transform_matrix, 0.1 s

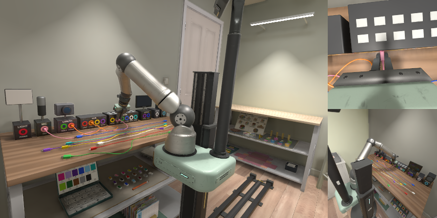R 1 -630 52, 0 -42 -91, -100 -1 0, 11. Base. Camera 655 491 364, -70 -70 -17, -71 70 6
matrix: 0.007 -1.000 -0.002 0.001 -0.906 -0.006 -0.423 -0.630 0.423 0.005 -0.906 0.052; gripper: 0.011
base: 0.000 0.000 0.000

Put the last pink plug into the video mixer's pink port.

matrix: 0.007 -1.000 0.000 0.001 -0.906 -0.006 -0.423 -0.629 0.423 0.003 -0.906 0.052; gripper: 0.000
